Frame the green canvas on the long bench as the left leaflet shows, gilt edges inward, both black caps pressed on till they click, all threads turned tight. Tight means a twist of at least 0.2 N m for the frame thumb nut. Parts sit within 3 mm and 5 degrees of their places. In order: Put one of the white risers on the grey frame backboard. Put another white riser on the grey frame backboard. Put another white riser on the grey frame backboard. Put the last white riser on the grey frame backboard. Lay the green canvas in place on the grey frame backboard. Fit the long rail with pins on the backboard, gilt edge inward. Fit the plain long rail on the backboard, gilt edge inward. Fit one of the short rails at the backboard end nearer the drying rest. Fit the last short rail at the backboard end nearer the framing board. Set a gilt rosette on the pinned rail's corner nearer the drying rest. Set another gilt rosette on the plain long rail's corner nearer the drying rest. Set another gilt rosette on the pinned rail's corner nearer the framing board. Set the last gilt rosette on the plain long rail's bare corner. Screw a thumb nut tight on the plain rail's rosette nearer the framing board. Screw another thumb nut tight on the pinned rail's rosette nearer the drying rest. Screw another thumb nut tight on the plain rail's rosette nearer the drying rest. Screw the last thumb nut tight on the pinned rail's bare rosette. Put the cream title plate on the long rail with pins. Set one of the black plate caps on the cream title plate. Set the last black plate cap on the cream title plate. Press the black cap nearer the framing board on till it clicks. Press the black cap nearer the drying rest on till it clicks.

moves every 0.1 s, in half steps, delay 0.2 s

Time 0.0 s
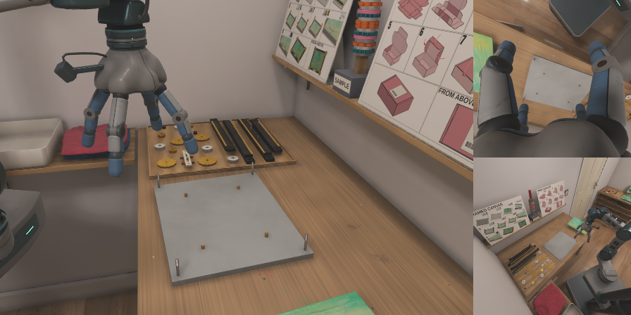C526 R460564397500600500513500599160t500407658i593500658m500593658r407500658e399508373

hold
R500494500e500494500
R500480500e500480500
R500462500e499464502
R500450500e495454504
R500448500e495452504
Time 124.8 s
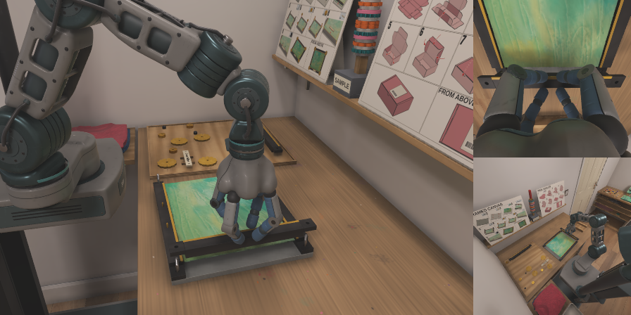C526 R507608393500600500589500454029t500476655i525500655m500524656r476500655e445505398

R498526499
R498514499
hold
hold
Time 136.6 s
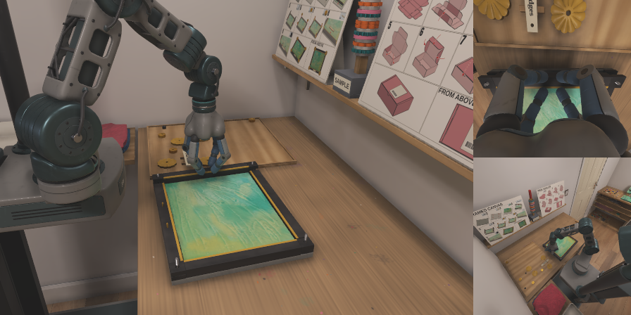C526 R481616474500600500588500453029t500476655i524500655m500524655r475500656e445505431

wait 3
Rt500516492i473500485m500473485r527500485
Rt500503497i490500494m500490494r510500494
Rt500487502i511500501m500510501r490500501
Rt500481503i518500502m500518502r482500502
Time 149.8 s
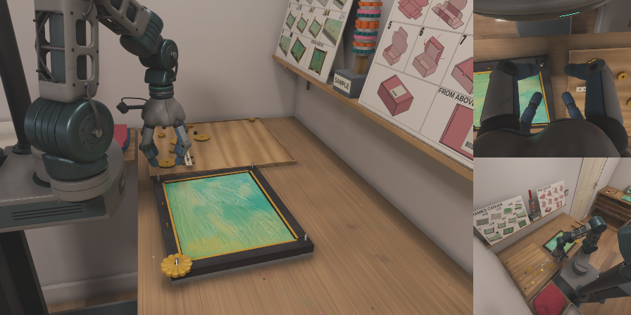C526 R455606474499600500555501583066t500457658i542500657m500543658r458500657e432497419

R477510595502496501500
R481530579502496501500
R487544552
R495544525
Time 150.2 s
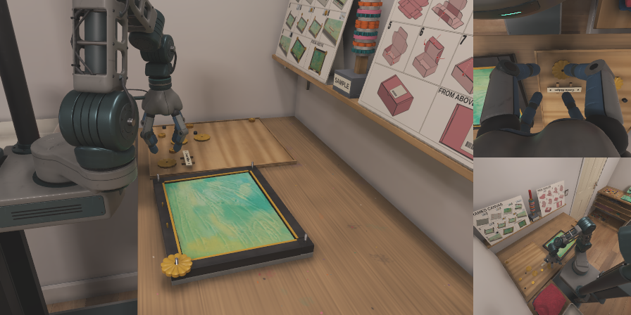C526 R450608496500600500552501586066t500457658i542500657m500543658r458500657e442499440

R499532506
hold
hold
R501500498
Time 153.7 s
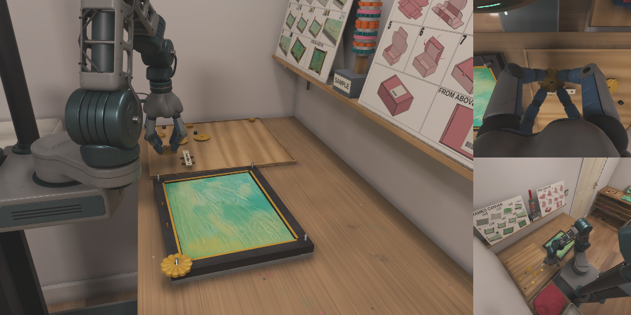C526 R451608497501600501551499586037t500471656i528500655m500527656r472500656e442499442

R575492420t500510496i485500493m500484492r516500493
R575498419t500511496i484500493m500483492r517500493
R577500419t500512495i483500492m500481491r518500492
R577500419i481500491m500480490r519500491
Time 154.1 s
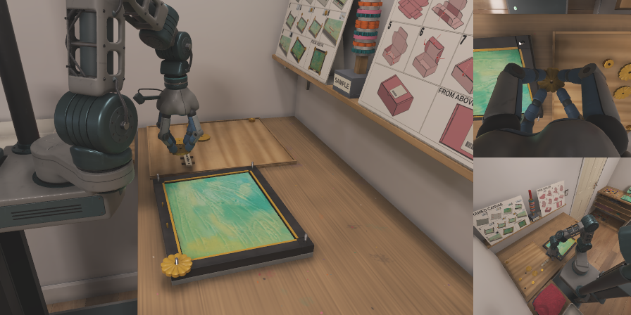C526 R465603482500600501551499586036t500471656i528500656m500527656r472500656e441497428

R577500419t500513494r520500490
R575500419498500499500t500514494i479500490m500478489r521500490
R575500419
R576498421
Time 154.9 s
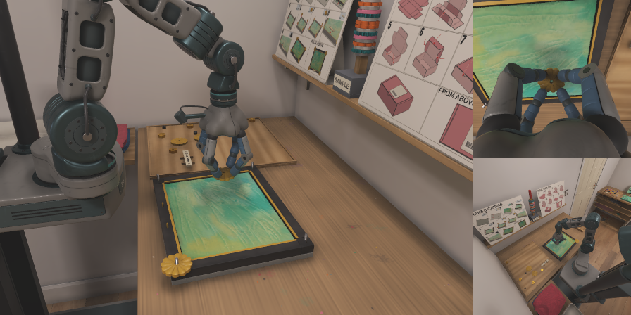C526 R498603445500600500551500586036t500471656i528500656m500527656r472500656e445498417

R575498419
R576500421
R576500421
R575500420
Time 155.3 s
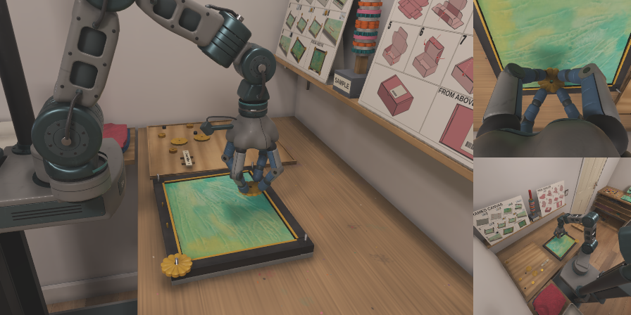C526 R514603428500600500551500586036t500471656i528500656m500527656r472500656e454501413

R575500420
R576502421
R574504425
R557516440
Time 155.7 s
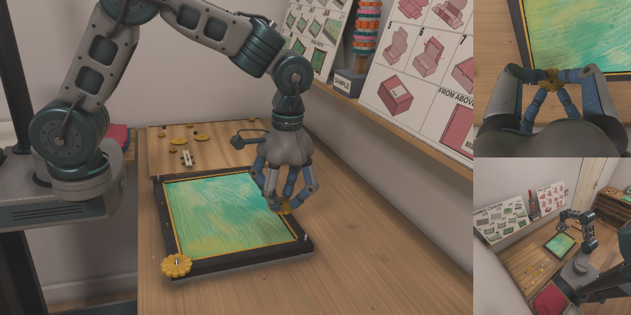C526 R530603411500600500551500586036t500471656i528500656m500527656r472500656e465507409

R529532468
R508532493
R501516503
R499504502
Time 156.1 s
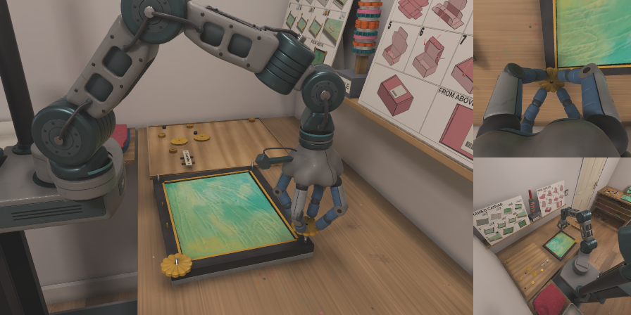C526 R537607403500600500551500586036t500471656i528500656m500527656r472500656e472511406

hold
hold
hold
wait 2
R502510501
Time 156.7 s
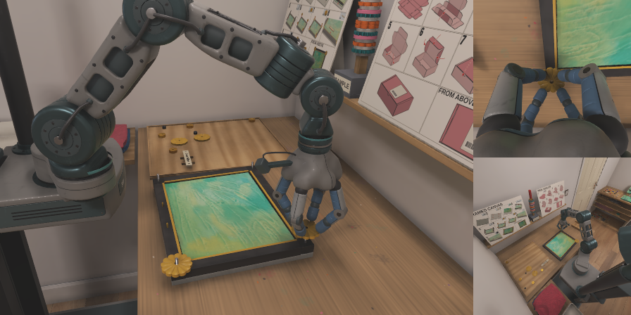C526 R537609403501600500551500586036t500471656i528500656m500527656r472500656e472512406

R502520501e509514496
R502524501
R500522500
R499522502
R499520502
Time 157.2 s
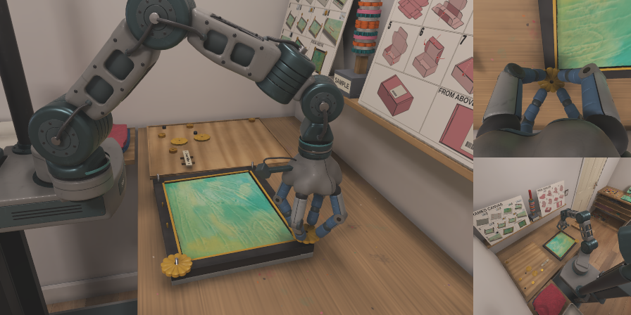C526 R538612403500600500551500586036t500471656i528500656m500527656r472500656e474514406

hold
R500502500
hold
hold
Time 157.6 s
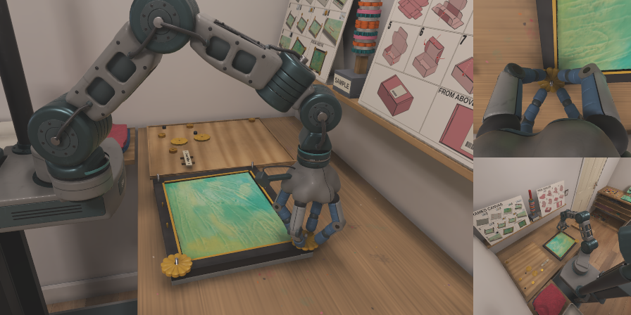C526 R538616403501600500551500586036t500471656i528500656m500527656r472500656e475515406

R500500500t500512495i482500492m500481491r519500492
Rt500502498i495500497m500494497r506500497
Rt500491501i509500501m500510501r491500501
Rt500486502i515500502m500516502r486500502
Rt500487502i516500502m500517502r484500502
Rt500494501i509500501m500509501r491500501
Rr497500500
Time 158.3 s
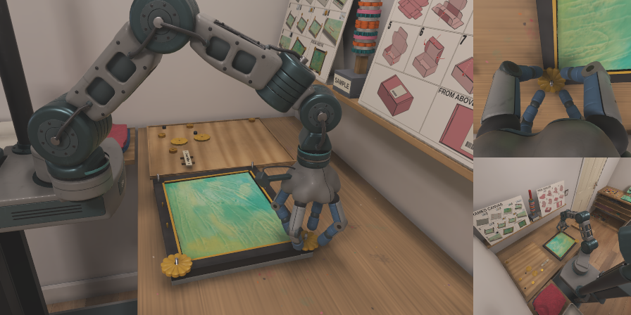C526 R538616403501600500551500586061t500459657i539500657m500539657r461500657e475515406

hold
R500484500
R499454502
R487444520
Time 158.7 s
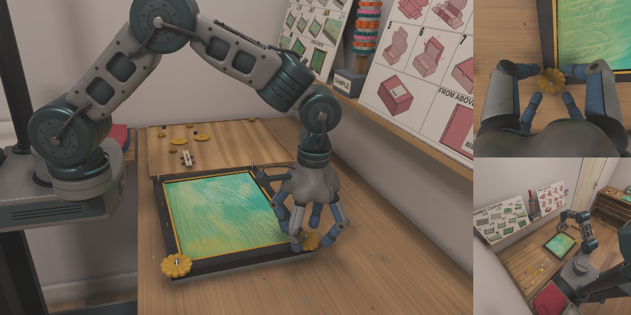C526 R538615403500600500551500586066t500457658i543500657m500542657r458500657e475515406

R465458554
R450480582501500503500
R441492593
R437498596
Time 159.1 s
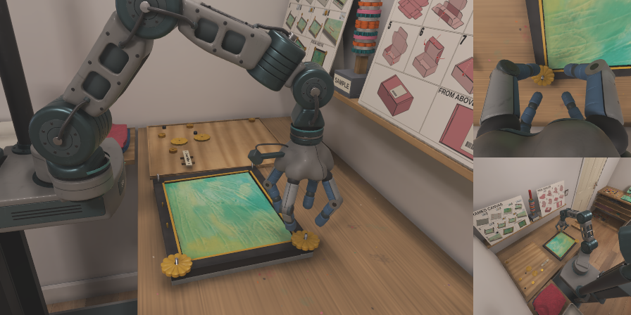C526 R532606413501600500551500586066t500457658i543500657m500542657r458500657e467508410

R437500596
R439500597
R439500597e469492526
R439500597e473490528
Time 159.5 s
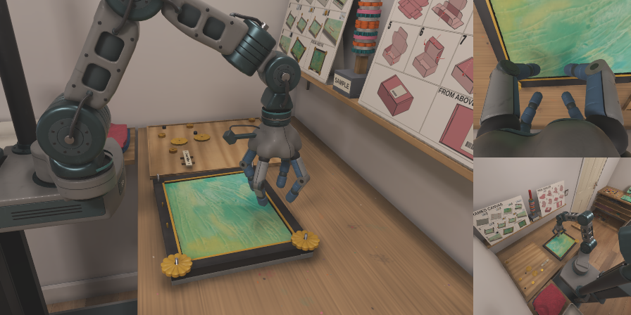C526 R519606433500600500551500586066t500457658i543500657m500542657r458500657e459503417

R438500594e478488531
R441500597e481492530
R439500597
R438498594
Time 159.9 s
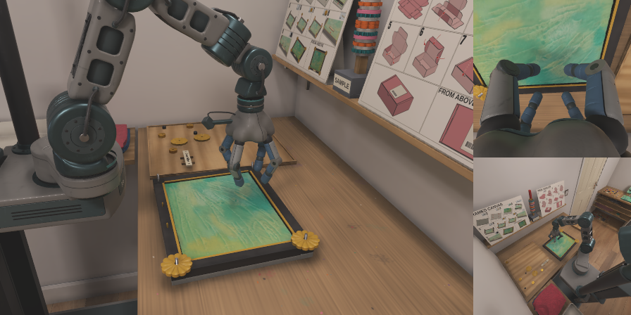C526 R508606451500600500551500586066t500457658i543500657m500542657r458500657e455501422

R440500595
R439502597
R439500597
R439500597
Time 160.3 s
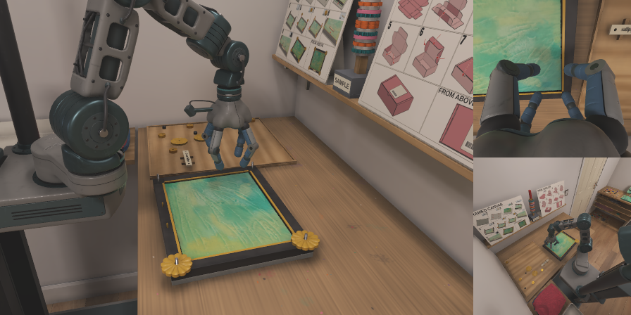C526 R494606474500600500552500586066t500457658i543500657m500542657r458500657e452500431

R440500595
R440500595
R439500597
R439500597
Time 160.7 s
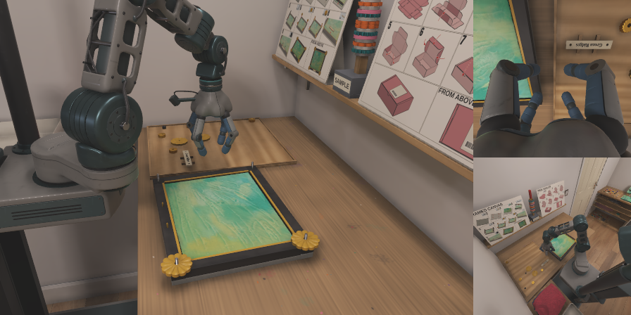C526 R481606494500600500551500586066t500457658i543500657m500542657r458500657e452501442

R440500595
R438500594e493520565
R439500597
R438500594
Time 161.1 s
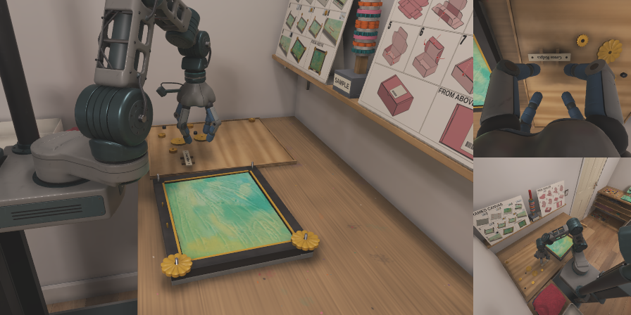C526 R469606514500600500551500586066t500457658i543500657m500542657r458500657e451503455

R439500597
R444510588
R453528575
R469542551
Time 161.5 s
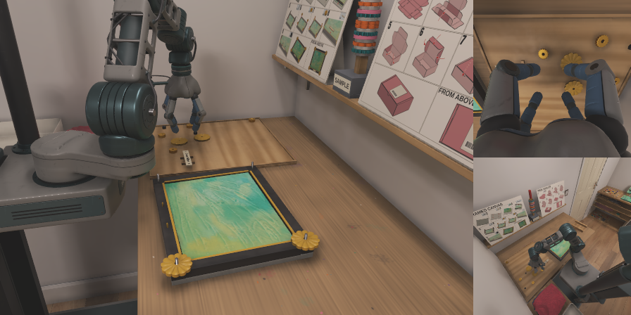C526 R456606534500600500551501586066t500457658i543500657m500542657r458500657e449508471

R484546525
R494534506
R501516498
hold
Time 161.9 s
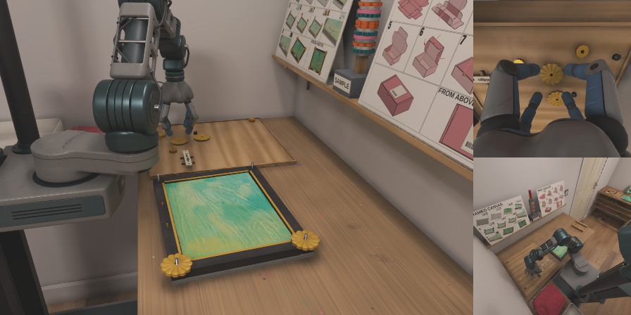C526 R452615541500600500551501586066t500457658i543500657m500542657r458500657e448512480

hold
hold
hold
R501514498
R499530497
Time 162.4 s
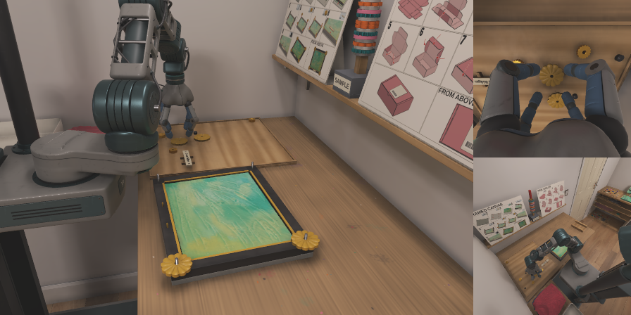C526 R452615541500600500551500586066t500457658i543500657m500542657r458500657e448512480

R499534497
R501530498
R501516498
R500506500
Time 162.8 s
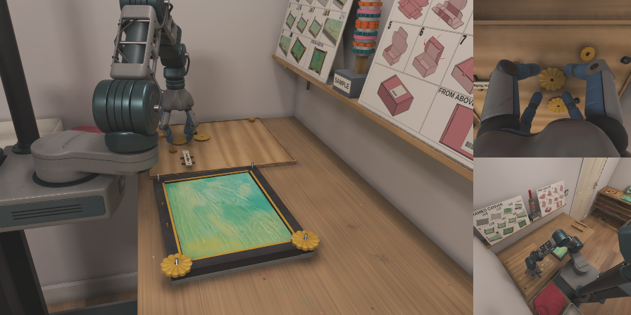C526 R452621541500600500551500586066t500457658i543500657m500542657r458500657e449514482

hold
hold
Rt500506500i496500500m500495500r505500500
hold
Rt500506500i496500500m500495500
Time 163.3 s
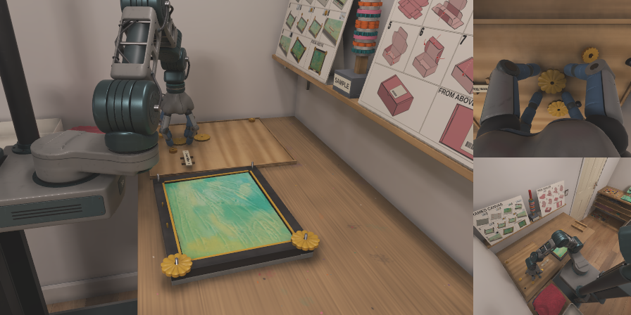C526 R452622541500600500551500586065t500458658i543500657m500542657r458500657e449515482

Rt500506500i496500500m500495500r504500500
Rt500506500i496500500m500495500r504500500
Rt500506499i496500500m500495500r504500500
Rt500500499i496500500m500500499r504500500
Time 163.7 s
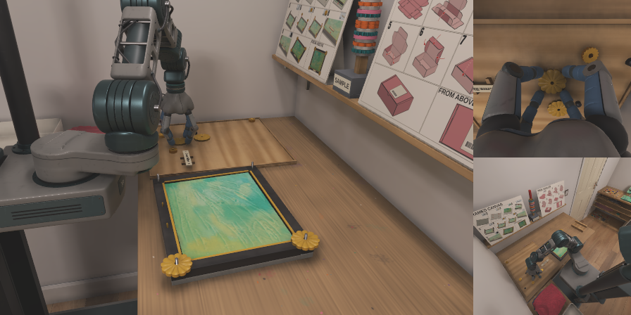C526 R452622541500600500551500586051t500466658i537500657m500536658r464500657e449515482

Ri496500500m500500499r500500501
Ri496500501r499500500
Rt500501500i499500500m500498500r502500499
Rt500506499i493500498m500491498r510500497
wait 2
R500504500498500499500t500505499i494500498m500493498r508500498
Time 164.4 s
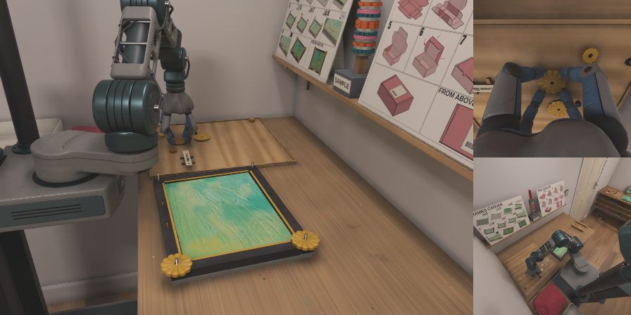C526 R452622541500600500551500586045t500469657i531500657m500533657r468500657e449514482

R500504500t500505499i494500498m500494498r507500498
Rt500505498i492500497m500492497r508500497
Ri491500497m500491497r510500497
R500498500t500505498i490500496m500490496r511500496
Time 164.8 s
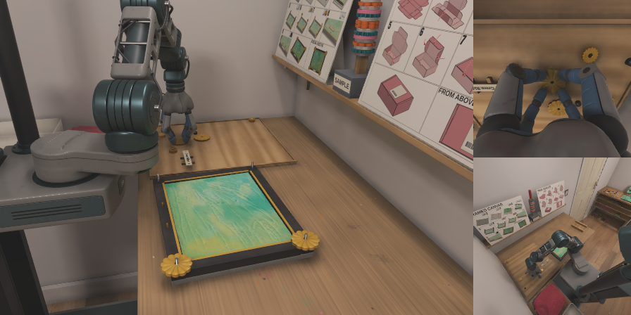C526 R452622541500600500551500586037t500473656i528500656m500529656r472500656e448514482

R500472500t500506498i489500496m500489496r512500496
R499442497t500507497i488500495m500487495r513500495
R499420481t500508497i486500495m500486495r515500494
R501418462i485500494m500485494r516500493
R500440431t500509496i484500493m500484493r517500492e494466416
